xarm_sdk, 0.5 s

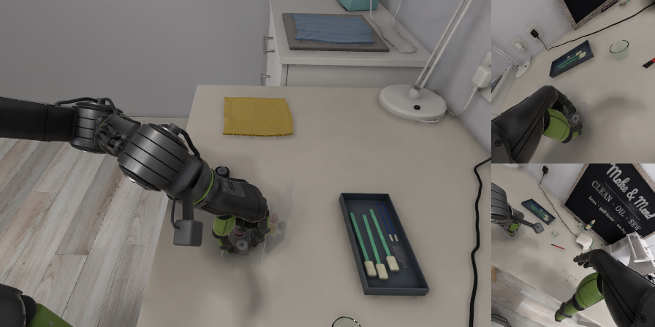R 398 -56 215, 0 0 -100, 100 0 0, 96, tips 15 -12 123, 21 106 124, 4 106 125, -13 107 122, -28 104 102. L 543 189 19, 1 -1 -100, -95 -32 0, 14, tips 16 -26 125, 15 -67 126, 7 -44 71, -10 -41 63, -22 -39 58. Camera 544 -120 465, 0 75 -66, 100 1 2
right.set_servo_cartesian([397.8, -56.1, 215.0, -179.9, 0.1, 89.9])
right.set_gripper_position(850)
right.move_thumb(14.9, -12.0, 123.1)
right.move_index(21.1, 105.6, 124.2)
right.move_middle(3.9, 106.3, 125.3)
right.move_ring(-12.5, 106.7, 121.6)
right.move_little(-28.2, 104.4, 102.2)
left.set_servo_cartesian([542.7, 189.0, 18.6, -179.7, -0.6, -71.4])
left.set_gripper_position(125)
left.move_thumb(15.6, -26.5, 124.8)
left.move_index(15.5, -67.3, 126.0)
left.move_middle(6.8, -44.0, 71.1)
left.move_ring(-9.6, -41.2, 63.1)
left.move_little(-21.5, -39.0, 57.8)

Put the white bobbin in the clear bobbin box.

right.set_servo_cartesian([397.7, -56.3, 215.0, -179.9, 0.0, 89.9])
left.set_servo_cartesian([543.4, 188.8, 72.9, -179.7, -0.6, -71.4])
left.set_gripper_position(112)
left.move_thumb(14.6, -27.5, 124.8)
left.move_index(15.5, -66.4, 125.0)
left.move_middle(6.6, -43.7, 73.6)
left.move_ring(-9.6, -40.2, 65.3)
left.move_little(-20.7, -39.4, 59.7)
